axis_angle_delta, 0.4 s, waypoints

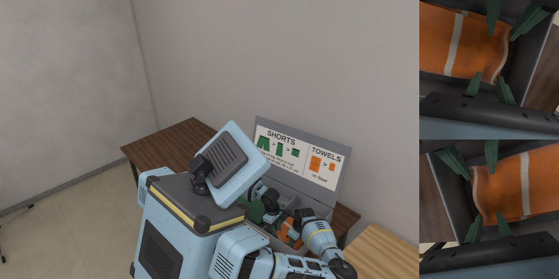R 461 -187 72, -1 20 -98, 100 5 0, 30. L 458 -91 69, 1 -20 -98, -100 -6 0, 34. Base. Camera -371 -685 1267, 52 67 -53, 75 -66 -9

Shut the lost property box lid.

right position: 3.5 -0.4 12.5; rotation: -0.48 -0.87 -0.07 9.3
left position: 3.5 1.5 12.6; rotation: 0.57 -0.82 0.05 9.7
base: 0.0 0.0 0.0
